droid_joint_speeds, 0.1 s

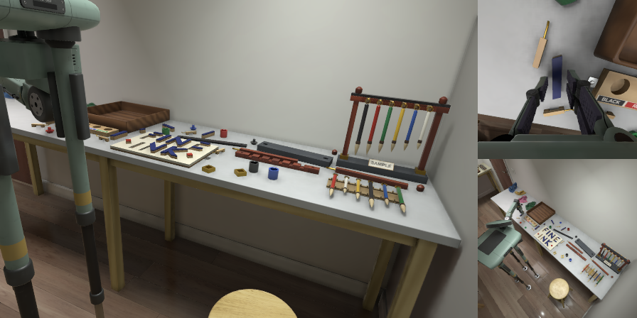R joints -66 94 87 52 88 95 14, 748 428 849, 0 0 -100, -2 -100 0, 34. Torso joints 617. Base. Camera -609 -654 1243, 93 8 -36, 12 -99 8

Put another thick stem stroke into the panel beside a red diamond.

[-0.01, -0.07, 0.04, 0.00, 0.03, -0.07, 0.02, 0.72, 0.000, 0.000, 0.000, 0.00]
